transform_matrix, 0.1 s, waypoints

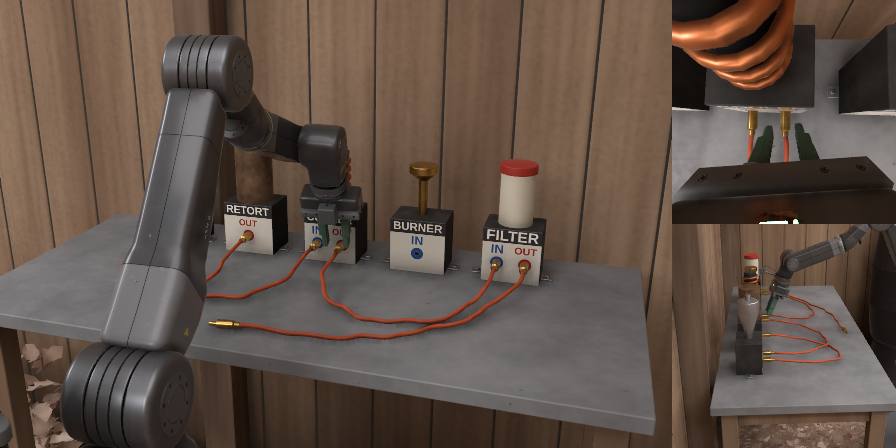R 678 284 64, 32 21 -93, 55 -84 0, 30. Base. Camera -311 -729 589, 66 68 -33, 71 -70 -1
matrix: 0.775 0.546 0.318 0.678 0.506 -0.838 0.207 0.284 0.379 0.001 -0.925 0.064; gripper: 0.030
base: 0.000 0.000 0.000

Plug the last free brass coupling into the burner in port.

matrix: 0.643 0.719 0.266 0.640 0.665 -0.695 0.272 0.275 0.380 0.002 -0.925 0.081
